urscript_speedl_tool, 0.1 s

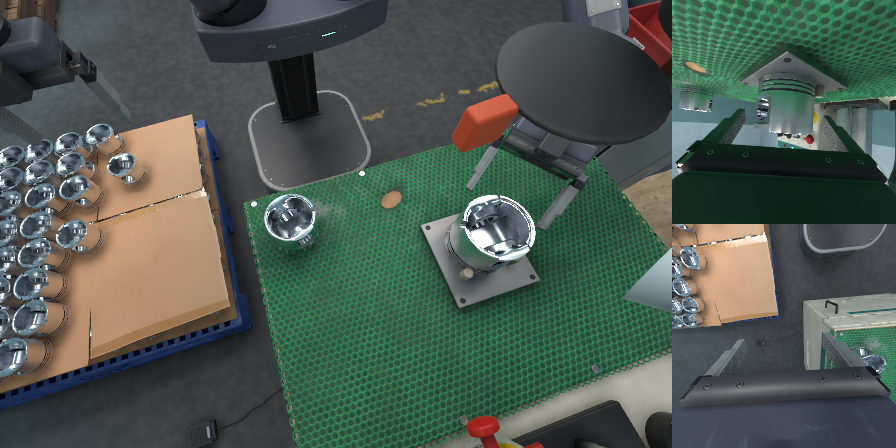R -360 318 287, 0 100 0, 95 0 30, 110. L 265 429 219, -50 50 -71, 82 0 -58, 110. Camera 1279, -2 92 39, 100 2 0

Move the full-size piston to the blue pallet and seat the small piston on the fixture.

speedl(in_tool([0.000, 0.000, 0.000, 0.00, 0.00, 0.00]), a=5) # right
rq_move(0) # right
speedl(in_tool([-0.021, 0.000, 0.134, 0.00, 0.00, 0.00]), a=5) # left
rq_move(0) # left
